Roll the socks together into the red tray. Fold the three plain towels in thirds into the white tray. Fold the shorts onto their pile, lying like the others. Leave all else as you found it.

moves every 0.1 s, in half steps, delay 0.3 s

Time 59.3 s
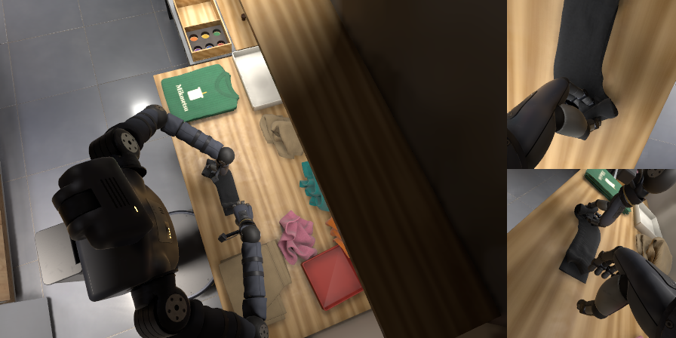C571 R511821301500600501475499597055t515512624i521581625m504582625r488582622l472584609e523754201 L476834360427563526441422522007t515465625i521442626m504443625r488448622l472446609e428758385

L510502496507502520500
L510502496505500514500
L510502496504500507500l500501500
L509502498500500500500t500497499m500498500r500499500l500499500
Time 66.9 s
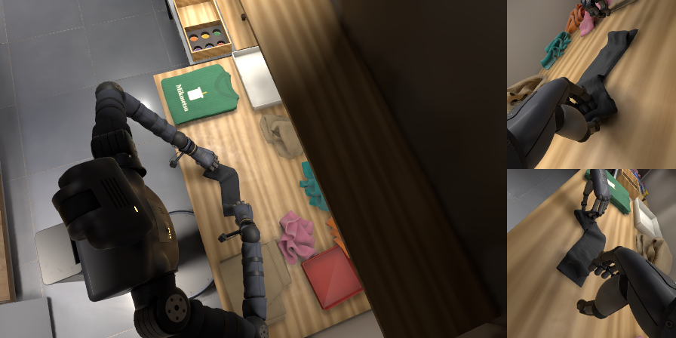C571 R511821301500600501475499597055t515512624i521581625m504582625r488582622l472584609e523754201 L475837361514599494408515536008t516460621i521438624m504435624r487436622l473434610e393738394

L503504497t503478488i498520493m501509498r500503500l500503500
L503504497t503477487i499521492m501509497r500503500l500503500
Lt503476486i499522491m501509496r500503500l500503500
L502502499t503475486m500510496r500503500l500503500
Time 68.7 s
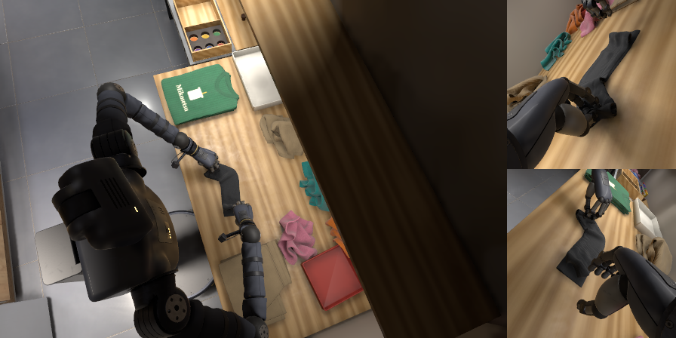C571 R511821301500600501475499597055t515512624i521581625m504582625r488582622l472584609e523754201 L476837361514599494408515536000t517452620i527443625m504442624r487446622l472444610e394739394

hold
L500502503503500503500
L501496502504500507500t503486494i498515495r500501499
L502490499505500512500t505475486i497522491m502511496
L504482499506500516500t506471482i497524489m502512495l500501500
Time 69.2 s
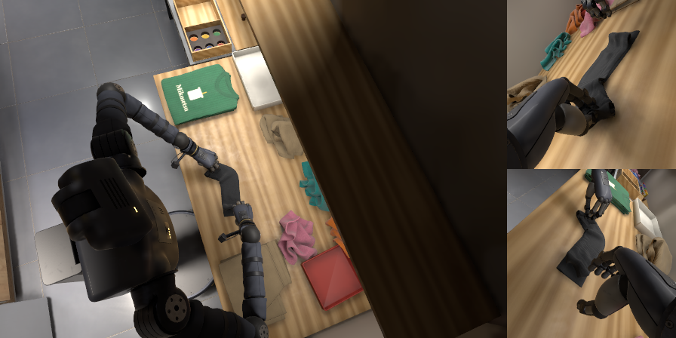C571 R511821301500600501475499597055t515512624i521581625m504582625r488582622l472584609e523754201 L476837360514599494408515536000t514452621i522441626m503442625r487447622l472446610e394739394

L506478498510502521500t507470481i499525488m501513494r500501500
L510474496511502522500
L510476494511502525500i498525488m501514493r500502500l500501500
L513478494511502528500t507470481i498526488
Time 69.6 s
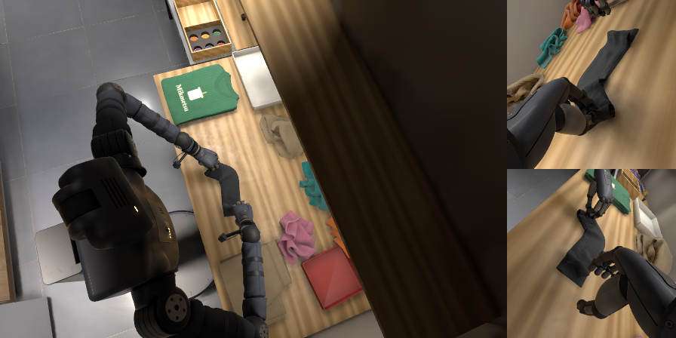C571 R511821301500600501475499597055t515512624i521581625m504582625r488582622l472584609e523754201 L476834360505600497407506536000t512452621i519441626m504441626r487448621l472446610e394738394

L515482492512502529500
L516484491512504529500
L521488490512504529500
L523492490514504531500
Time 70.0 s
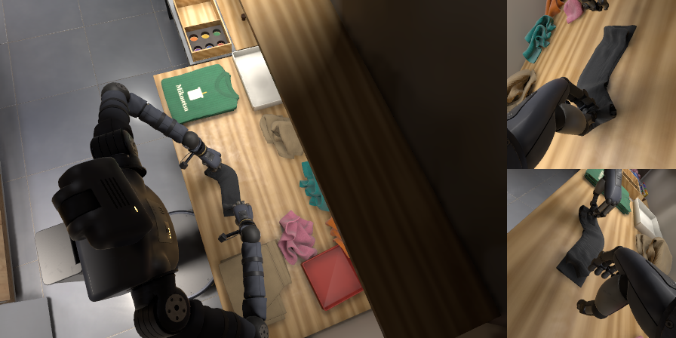C571 R511821301500600501475499597055t515512624i521581625m504582625r488582622l472584609e523754201 L478829360487599505408486537000t514452621i521441626m504442626r487449622l472447610e398740395

L522496489514504531500
L522502489515504529500
L524506487514504528500
L524510487514506528500
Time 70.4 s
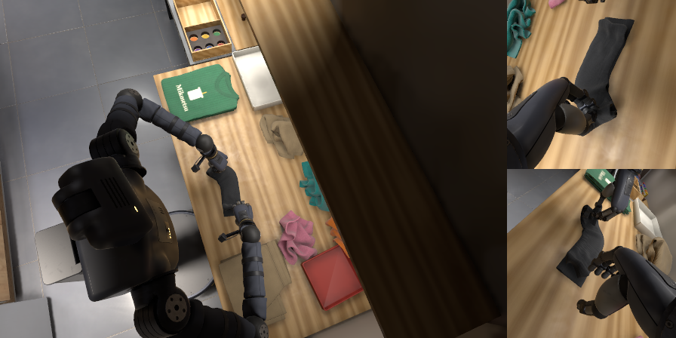C571 R511821301500600501475499597055t515512624i521581625m504582625r488582622l472584609e523754201 L481827358466593515415463537000t514452621i522441626m504442626r487450622l472447610e409747393

L522514489514506528500
L521514490517506528500
L516514491515506527500
L513516491513506524500
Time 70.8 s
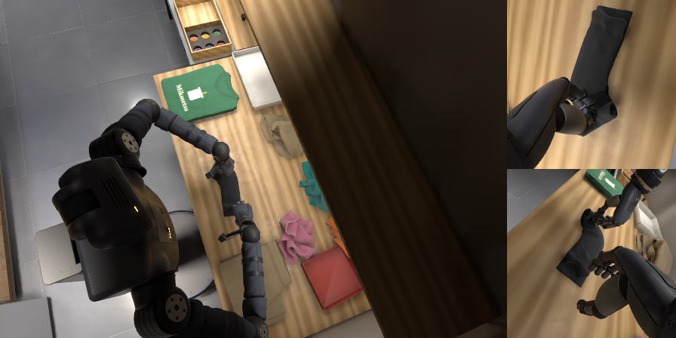C571 R511821301500600501475499597055t515512624i521581625m504582625r488582622l472584609e523754201 L486827356448582525426442535000t514452621i522441626m504442626r487450622l472447610e424755388

L509514495510506518500
L506508498508504512500
L503504500504502507500
L502502499
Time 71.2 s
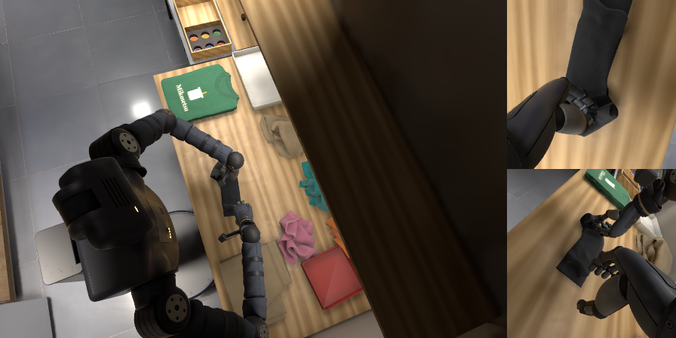C571 R512821301500600501475499597055t515512624i521581625m504582625r488582622l472584609e523754201 L489830355434567535441425532000t514452621i522441626m504442626r487450622l472447610e438760380

hold
hold
hold
hold
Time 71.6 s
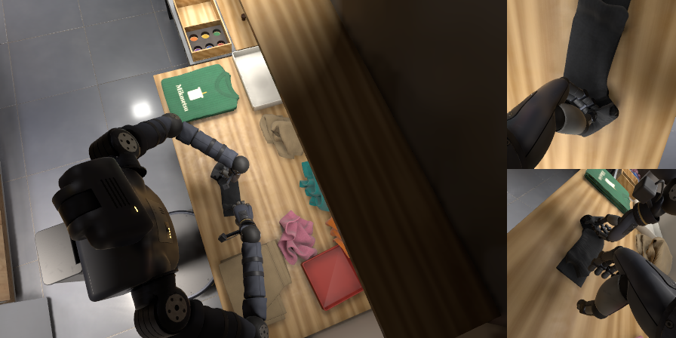C571 R511821301500600501475499597055t515512624i521581625m504582625r488582622l472584609e523754201 L490831354431561538447421530000t514452621i522441626m504442626r487450622l472447610e443760378

hold
L502502499501502502500
L503506497503504503500
L506508495503506503500
L508506493503508503500i498525488
L506500495t505479489i498520492m500511495r500498500l500498500
L506496495501502502500t503498499i499508497m500504498r500494500l500495500
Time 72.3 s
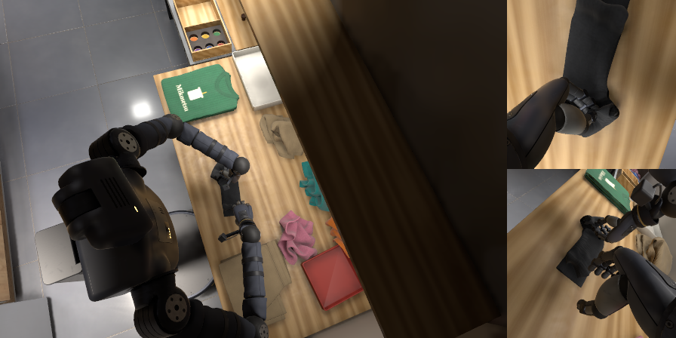C571 R511821301500600501475499597055t515512624i521581625m504582625r488582622l472584609e523754201 L490832354431560540448420530000t514452621i522441626m504442626r487450622l472447610e444761377

L506492495t502518503i500495499m500494499r500486501l499487500
L505490496t501515504i499500499m501499499r500493500l500495499
L507490496t502522503i499490500m500490500r500489500l499489500
L509492495t500508501i500496500m500497500r500497500l501496500
